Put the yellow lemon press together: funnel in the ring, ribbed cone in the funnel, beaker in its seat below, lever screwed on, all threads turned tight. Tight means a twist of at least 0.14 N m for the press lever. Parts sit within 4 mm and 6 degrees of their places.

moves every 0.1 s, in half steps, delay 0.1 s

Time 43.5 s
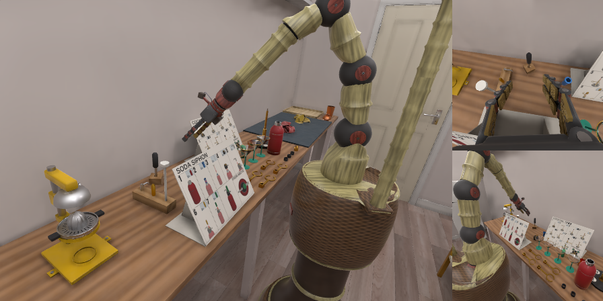C523 R471589502440577521534500594073e587462475

R559522599500500494500
R562524597500500494500
R562526597500500494500
R560526596498502494500
R562526596497502493500
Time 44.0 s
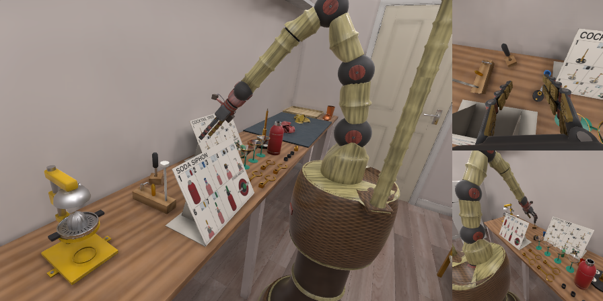C523 R486596528444581519533500594073e589462485

R561528594499502492500
R559526595499502492500
R560524596499502492500
R562522596499502492500
R562522596499504492500
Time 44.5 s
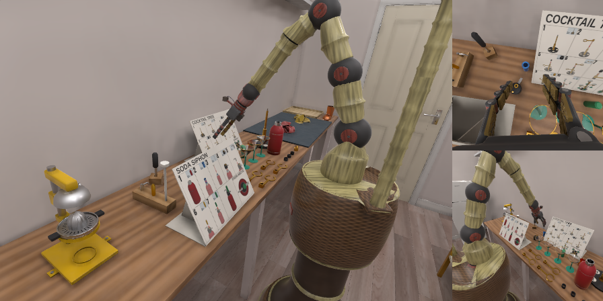C523 R501603553450585518534501594073e589464498

R561522594499506492500
R559520595498506490500
R559520595498506490500
R559518595498506490500
R559518595497508488500
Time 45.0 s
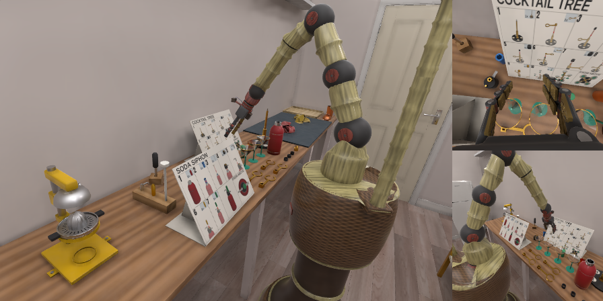C523 R516609578458589517538501592073e591468513

R560516596496508486500
R560516596496510486500
R560514596495510489500
R559512595495512487500
R558512597495512487500
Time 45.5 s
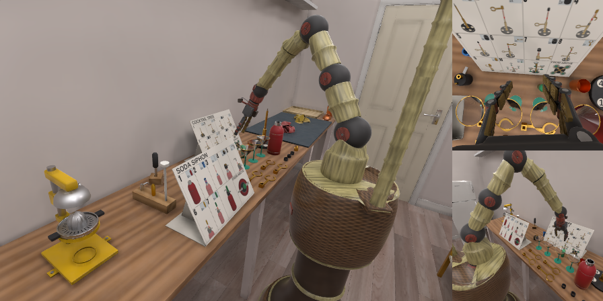C523 R531613603469594515546501589073e592476528

R558512597496512486500
R558510597494512485500
R557508595494514485500
R555508594494514485500
R553508591492514486500
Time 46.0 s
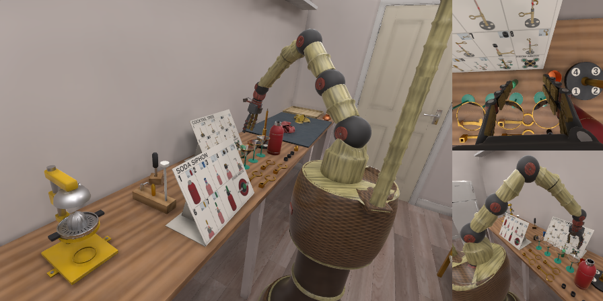C523 R546617629483598511555501583073e594488543

R547506582493514488500
R541504567495512489500
R527500545497508493500
R517498525498504496500
R508496510
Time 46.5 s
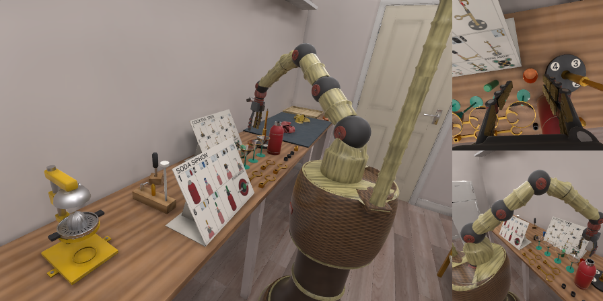C523 R554619645491599506562501578073e595499553

hold
R501496497502500499500
hold
hold
hold
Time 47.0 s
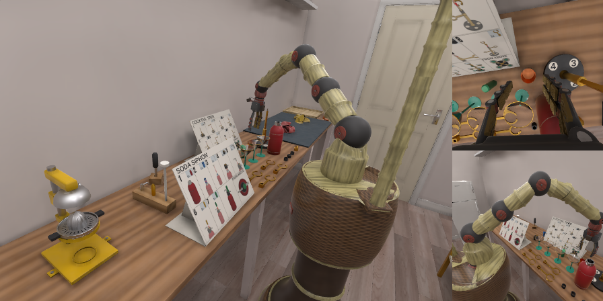C523 R555619645492599507563500578073e595501554

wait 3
R500494494
hold
R500496494
hold
R501496497
